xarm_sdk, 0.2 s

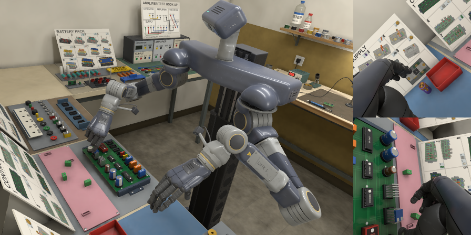R 439 -219 89, 24 -24 -94, 64 77 -3, 32, tips 15 14 125, 15 78 125, 6 43 74, -10 40 66, -21 39 60. L 440 235 192, 19 -4 -98, -96 20 -20, 96, tips 15 12 123, 21 -106 124, 4 -106 125, -13 -107 122, -28 -104 102. Base. Camera 832 599 741, -62 -62 -48, -75 64 14
right.set_servo_cartesian([438.7, -218.8, 89.0, -178.0, 19.5, 140.6])
right.set_gripper_position(281)
right.move_thumb(15.0, 13.7, 124.6)
right.move_index(14.8, 77.5, 125.2)
right.move_middle(6.4, 43.4, 73.9)
right.move_ring(-9.8, 39.9, 65.9)
right.move_little(-21.0, 39.2, 59.8)
left.set_servo_cartesian([439.7, 234.9, 191.6, -168.7, 0.0, -101.6])
left.set_gripper_position(850)
left.move_thumb(15.1, 12.0, 123.1)
left.move_index(21.1, -105.7, 124.2)
left.move_middle(4.0, -106.2, 125.3)
left.move_ring(-12.5, -106.9, 121.5)
left.move_little(-28.1, -104.4, 102.2)
base.move(0.0, 0.0, 0.0)

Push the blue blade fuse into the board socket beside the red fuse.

right.set_servo_cartesian([439.8, -216.4, 88.0, -178.0, 29.1, 127.9])
right.set_gripper_position(170)
right.move_thumb(15.0, 23.2, 124.6)
right.move_index(14.8, 69.8, 125.2)
right.move_middle(6.4, 43.5, 74.0)
right.move_ring(-9.9, 39.8, 65.9)
right.move_little(-20.7, 39.3, 59.8)
left.set_servo_cartesian([440.3, 234.9, 191.4, -168.7, 0.0, -101.6])
base.move(0.0, -0.1, 0.0)
